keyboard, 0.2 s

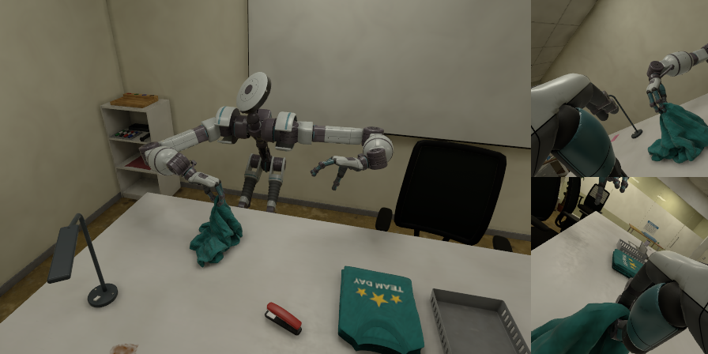R -214 841 1265, 31 94 -12, 87 -33 -36, 1, tips 24 50 151, 28 72 154, 6 70 155. L 281 715 1267, -63 76 -15, 75 65 16, 119, tips 22 14 152, 30 -130 154, 6 -130 154. Base. Camera 1051, 1 49 87, 100 -1 0

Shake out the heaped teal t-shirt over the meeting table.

R> a6 f15 s23 j1 x1
